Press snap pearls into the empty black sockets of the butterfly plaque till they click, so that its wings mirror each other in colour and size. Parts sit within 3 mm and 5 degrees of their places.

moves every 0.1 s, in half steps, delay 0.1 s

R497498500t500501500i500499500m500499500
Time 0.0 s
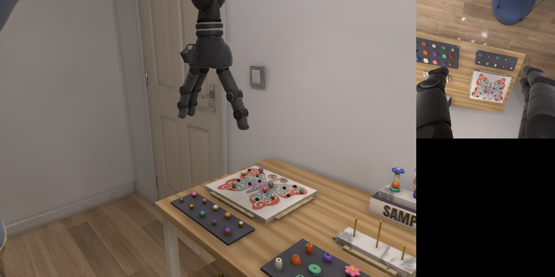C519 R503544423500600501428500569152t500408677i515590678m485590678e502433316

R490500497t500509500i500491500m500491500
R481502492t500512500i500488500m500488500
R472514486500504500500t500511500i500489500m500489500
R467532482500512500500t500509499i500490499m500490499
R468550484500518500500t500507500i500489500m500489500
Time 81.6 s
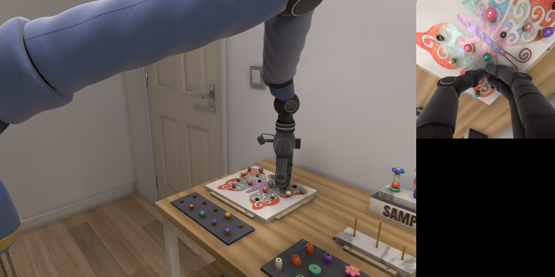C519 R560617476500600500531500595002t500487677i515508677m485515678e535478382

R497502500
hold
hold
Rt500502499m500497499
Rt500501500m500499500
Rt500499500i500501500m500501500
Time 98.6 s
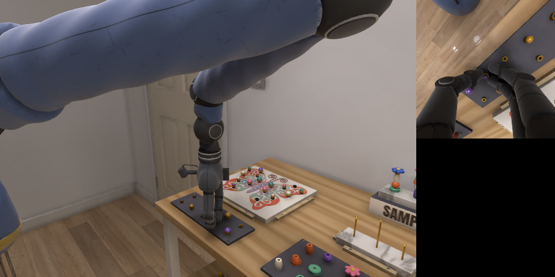C519 R501621431500600501515499599007t500485677i515514678m485515678e537486342

Rt500499500i500495500m500500499
Rt500502499i500499499m500498499
Rt500505498i500499499m500497499
R497492500t500506498i500499499m500496499
R497480500
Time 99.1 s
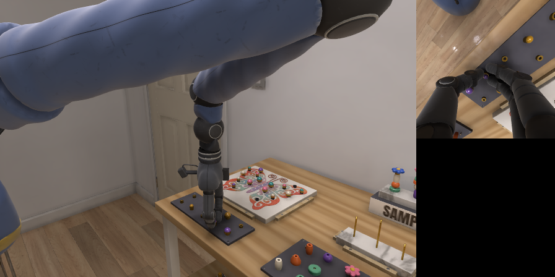C519 R501621431500600501515499599003t500486677i515509677m485514678e537486342

R502466503m500495498
R510454510
R526454525e498494491
R547464540e500492507
R560480550e501484524
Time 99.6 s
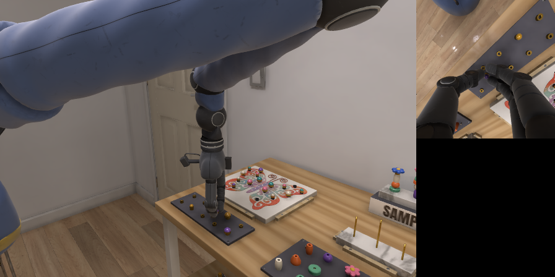C519 R505612434500600501515499599002t500487676i515509677m485514679e536483341

R563490555e500480537
R563498555e501484539
R562498553e501488544
R562498553e501488544
R562498553e501492544
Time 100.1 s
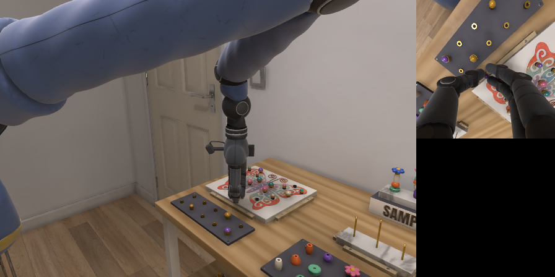C519 R523611449500600500515500599002t500487676i515509677m485514679e536478353

R557504547e501496542
R545512537502500499500e500498537
R527516522e502506526
R509518508e504512512
R500516500
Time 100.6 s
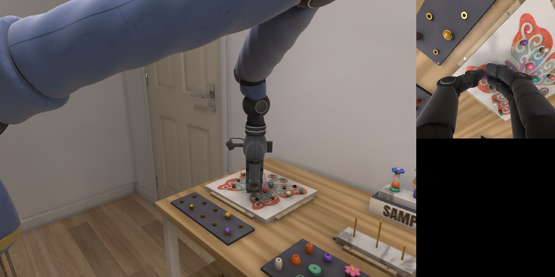C519 R535614459500600500515500599002t500487676i515509677m485514679e536477362

R496508498
R497504500
R497500500
hold
hold
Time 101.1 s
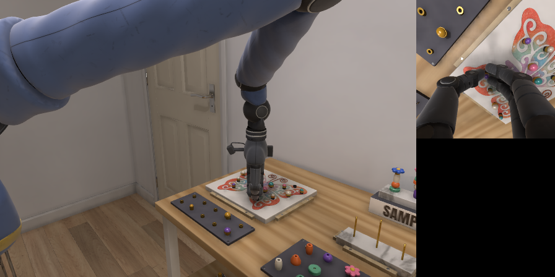C519 R535616459500600501515499599002t500487676i515509677m485514679e536478363

R499498498
R500500500
R500502500
R497504500
R497502500
R497500500
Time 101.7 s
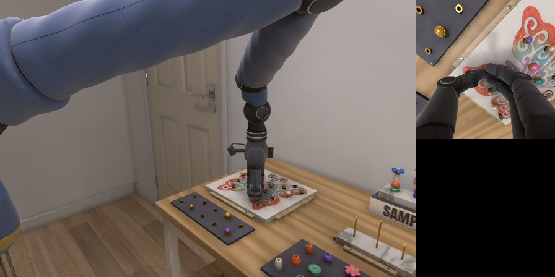C519 R535618459500600500515500599002t500487676i515509677m485514678e536478363

hold
hold
hold
R497498500t500501500m500497499
Rt500501500m500499500
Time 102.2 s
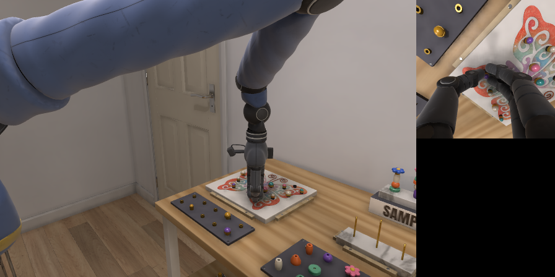C519 R535618459500600501515499599002t500487676i515509677m485514678e536478363

Rt500499500i500502500m500502500
R499494498t500497500i500503500m500503500
R497490500t500496499i500505500m500505500
R496488501
Rt500498500i500504500m500501500
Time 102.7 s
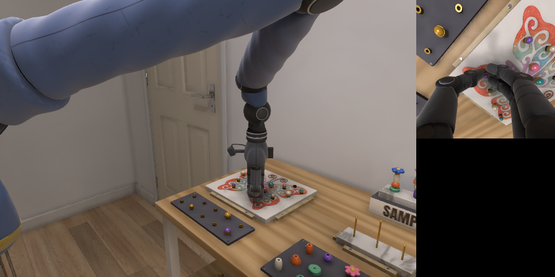C519 R535617459500600501515499599009t500483676i515512677m485518678e536478363

Ri500504501
hold
Rm500499500
Rt500504500i500497500m500495500
Rt500505500i500495500m500494500
R498494497t500505500m500494500
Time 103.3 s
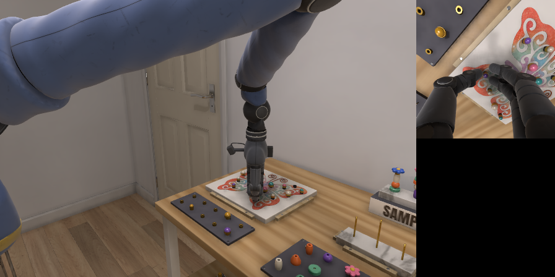C519 R535617459500600501515499599009t500484677i515515678m485516679e536478363

Rt500505500i500495500m500494499
Rt500505500i500495500m500494500
R497498500t500502500i500498500m500499500
Rt500503498i500499499m500496498
Rt500503498i500499499
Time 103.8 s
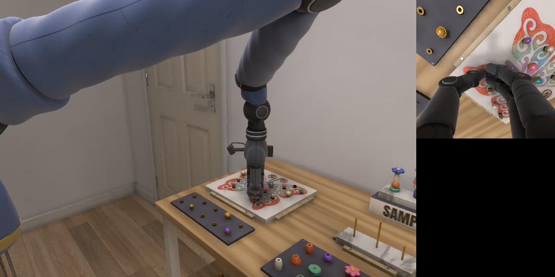C519 R535616459500600501515499599000t500489677i515509678m485511679e536478363

Rt500505498i500497499m500494498
R497504500
R497508500
R497514500
R496518498
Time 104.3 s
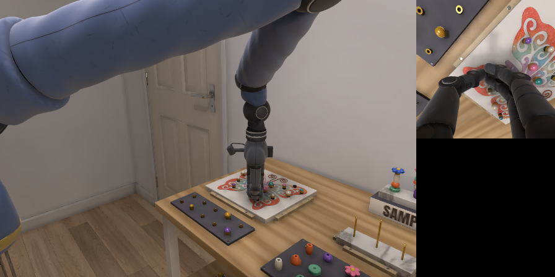C519 R535617459501600501515499599000t500490676i515506677m485510678e536478363

R498516497
hold
hold
hold
R496496498t500503499m500496499
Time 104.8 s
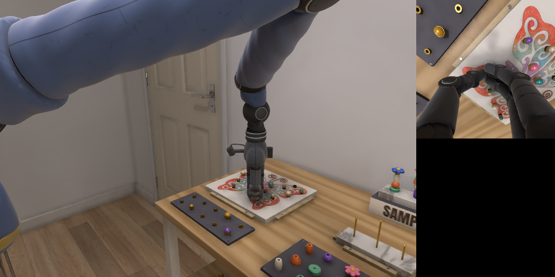C519 R535617459501600501515499599000t500490676i515506677m485510678e536478364

R494480495t500501500m500499500
R484466479t500499500i500501500m500501500
R471458462t500497500i500503500m500502499
R460466443t500495500i500506500m500502498
R454482432t500489501i500513501m500509500
